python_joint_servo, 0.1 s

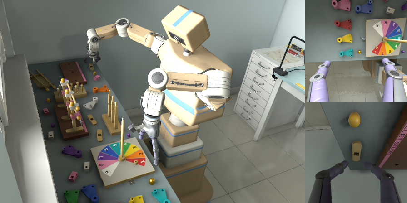R joints 110 67 -129 66 -73 -18 95, 336 -738 59, -6 -55 -83, 99 -10 -1, 38, tips 0 -28 146, 0 27 147. L joints 149 36 -138 92 -81 42 -140, 400 377 260, 0 0 -100, 0 -100 0, 126, tips 0 75 146, 0 -74 147. Torso joints 379. Base. Camera 779 1065 1051, -39 -71 -58, -90 42 9
right.servo_j([1.921, 1.172, -2.259, 1.151, -1.279, -0.321, 1.665])
right.gripper.move(0.038)
right.move_thumb(0.000, -0.028, 0.146)
right.move_index(0.000, 0.027, 0.147)
left.servo_j([2.609, 0.628, -2.417, 1.601, -1.409, 0.729, -2.441])
left.gripper.move(0.126)
left.move_thumb(0.000, 0.075, 0.146)
left.move_index(0.000, -0.074, 0.147)
torso.move(0.379)
base.move(0.000, 0.000, 0.000)

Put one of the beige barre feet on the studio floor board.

right.servo_j([1.911, 1.179, -2.261, 1.153, -1.261, -0.324, 1.660])
right.gripper.move(0.037)
left.servo_j([2.610, 0.628, -2.417, 1.602, -1.409, 0.729, -2.440])
